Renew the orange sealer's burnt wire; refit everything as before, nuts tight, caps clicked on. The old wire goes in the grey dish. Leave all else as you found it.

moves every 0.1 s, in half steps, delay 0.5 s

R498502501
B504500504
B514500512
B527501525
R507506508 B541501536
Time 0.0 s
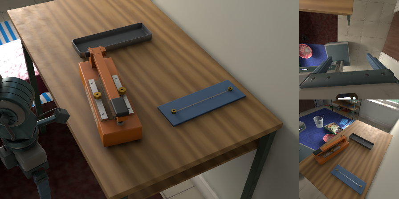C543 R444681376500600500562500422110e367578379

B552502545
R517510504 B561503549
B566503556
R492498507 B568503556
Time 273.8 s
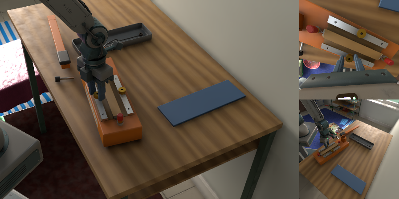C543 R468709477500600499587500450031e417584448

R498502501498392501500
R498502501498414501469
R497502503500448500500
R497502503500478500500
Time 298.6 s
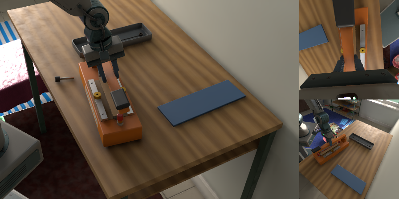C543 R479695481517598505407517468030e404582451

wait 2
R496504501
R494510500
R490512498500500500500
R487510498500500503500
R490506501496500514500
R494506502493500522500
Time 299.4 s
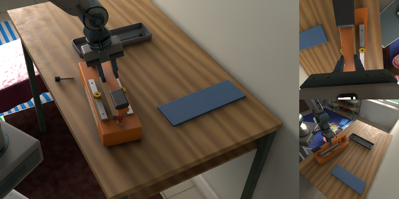C543 R478695481517598505407517468030e404582451

R497510503491498523500
R498514501493500517500
R498518504
R499522508
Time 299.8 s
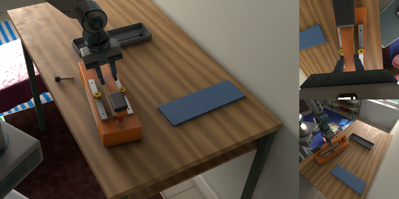C543 R477697481513599505406514469030e405582453

R498520507
R498516504
R497508503
hold
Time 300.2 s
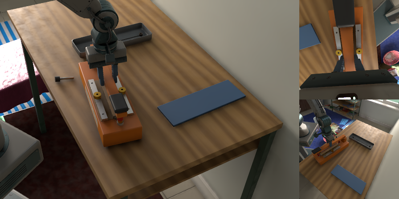C543 R477699481500600500405501468030e410585459

R498502501
hold
hold
R498500501
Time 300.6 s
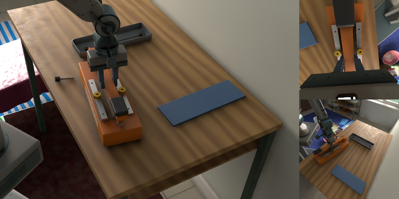C543 R477703482501600500405501468030e412586461

hold
hold
hold
R498502501500500500518
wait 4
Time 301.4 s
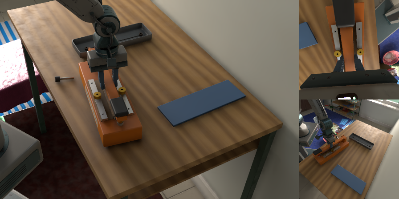C543 R477703482501600500405501468030e412586461

hold
R497492503
R497480503500500500486
R497462503500496500500
R496452501500490500500
R488452508500482500500
R476464515501476502500
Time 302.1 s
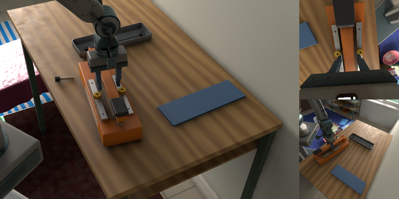C543 R477703482501600501405501468048e412586461

R458486531501468502500
R440504544501462502500
R419516559501448502500
R406518568503434503500
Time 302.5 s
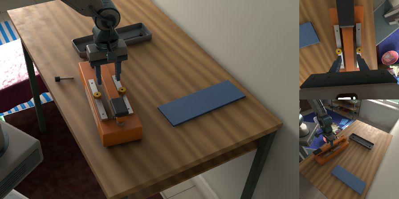C543 R477695482501600501407501464033e408583455

R395518575504422505500
R389520577504416507500
R391520576502416509500
R397522571501420507500
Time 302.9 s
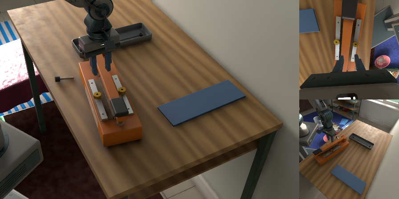C543 R465693490499600502421501438034e404582452

R413530559500428506500
R433542548500436506500
R458562531500444506500
R480576517500454506500
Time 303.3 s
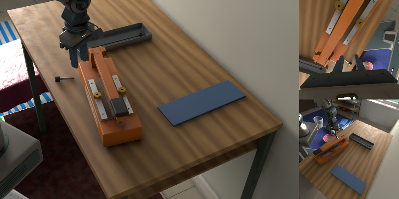C543 R444696505494600502467500406034e401582455

R495576507501466504500
R505566503500478503500
R510548502500488503500
R507532502
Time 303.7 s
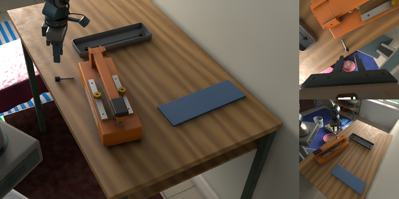C543 R430702514490600499509500400034e401585464

R500514503
hold
hold
hold
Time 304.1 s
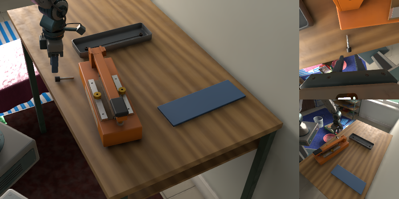C543 R429717515488599496531500405034e407591473

hold
hold
R494502502
R495504504
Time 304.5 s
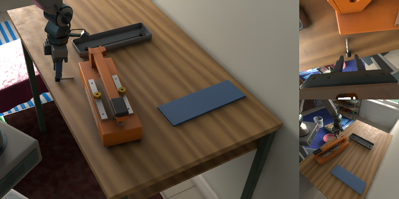C543 R430718515488599496531500405034e407591474

R497504503
hold
hold
hold
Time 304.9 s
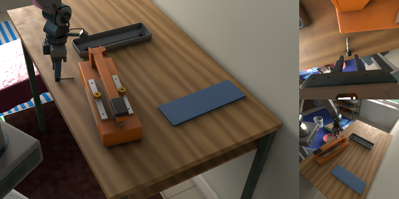C543 R429718515488599496531500405034e406591473

hold
R505504503500498500500
hold
hold
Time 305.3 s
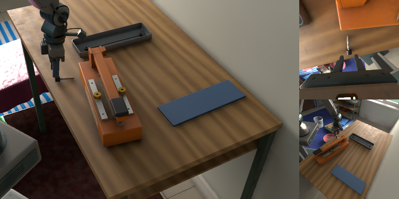C543 R428718515488599496531500405034e406591474

hold
hold
hold
hold
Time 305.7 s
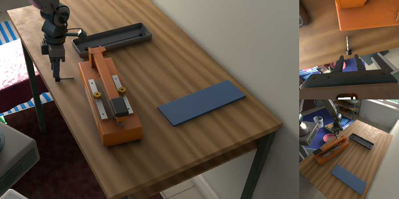C543 R428718515488599496532500405034e407591474

R503504503
hold
R503504503
hold
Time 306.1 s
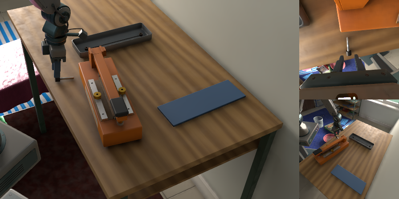C543 R429718515488599496532500405034e407591474

hold
R500512503
R500524503
R500536503498502501500
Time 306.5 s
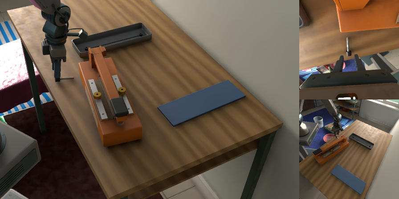C543 R429718515488599496532500405034e407591474

R500542500
R501538502
R498526501
R497514503
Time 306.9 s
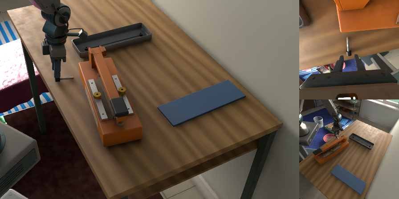C543 R429719515489599496532500405034e408592475

hold
hold
hold
hold
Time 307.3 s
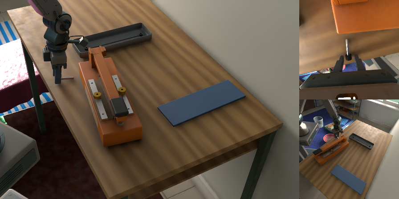C543 R429726515488599496531500405034e410595480

R496502501499500498466
hold
hold
hold
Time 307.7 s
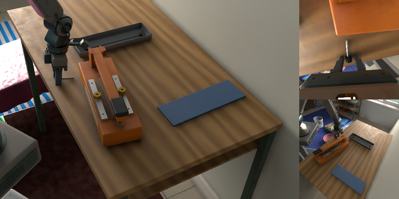C543 R429727515488599496531500405034e410595480

hold
hold
hold
hold
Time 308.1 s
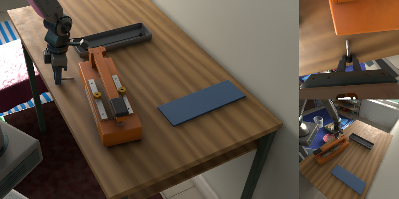C543 R429727515488599496531500405019e409595480

hold
hold
R503504503
R505504503
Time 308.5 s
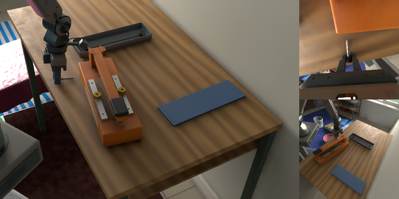C543 R428727515488599496531499405019e408595480

hold
hold
hold
R500494503
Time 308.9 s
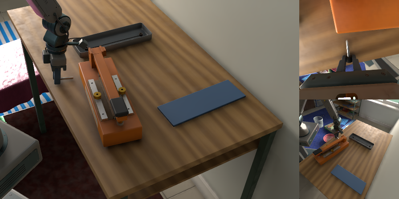C543 R428727515488599496531500405019e409595480

R500482503
R501462502500500497500
R505446503502500493500
R518430503504498489500
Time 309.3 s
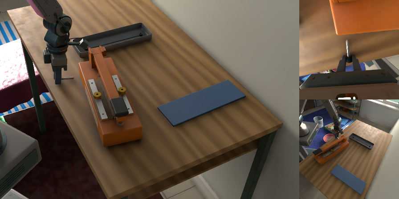C543 R429727515488599496531500405019e410595480

R533426501504498486500
R543432500502500487500
R545446500502500490500
R542464503502500493500
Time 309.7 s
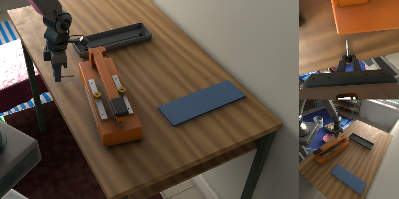C543 R430720515490599496531500405019e406592475

R538480504
R532494507
R525500507
R517504507
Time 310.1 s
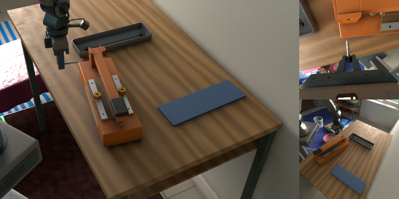C543 R436707515498600499531499405019e402586465

hold
hold
hold
hold
